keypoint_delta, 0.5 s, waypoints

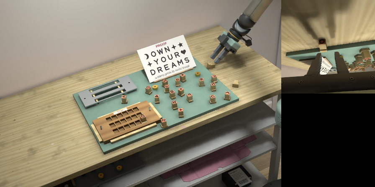R 221 1053 1565, -67 72 -19, 28 0 -96, 31. Base. Camera 1107, -7 61 79, 99 12 0

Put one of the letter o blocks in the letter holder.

R516512517500499501500500501 B500500500
